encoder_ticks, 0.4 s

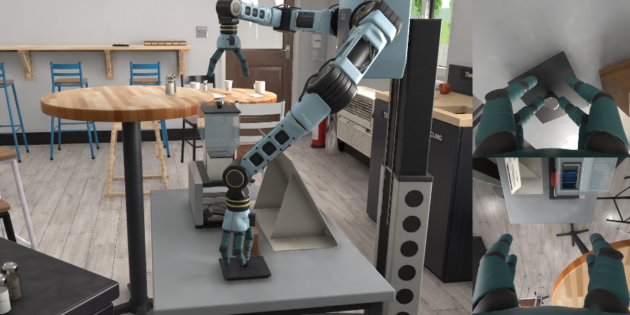R joints 90 53 -82 104 92 -98 40, 474 -225 446, 0 0 -100, 98 18 0, 112, tips 19 -66 131, 19 66 132, -19 66 131, -19 -66 131. L joints 44 48 -89 56 -99 46 -98, 432 404 39, 0 0 -100, -34 -94 0, 41, tips 18 29 131, 19 -29 131, -19 -18 131, -19 18 131. Torso joints 873. Base. Camera 425 1644 633, 1 -97 -26, -100 -1 1
3077,2656,1111,3227,3094,938,2504,112,19,-66,131,19,66,132,-19,66,131,-19,-66,131,2551,2591,1041,2686,918,2572,935,41,18,29,131,19,-29,131,-19,-18,131,-19,18,131,873,0,0,2048

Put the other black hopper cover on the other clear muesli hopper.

3078,2656,1111,3228,3094,937,2504,112,19,-65,131,19,65,132,-19,66,131,-19,-66,131,2670,2759,1019,2981,875,2691,1104,41,18,29,131,19,-29,131,-19,-1,124,-19,1,125,872,0,0,2048
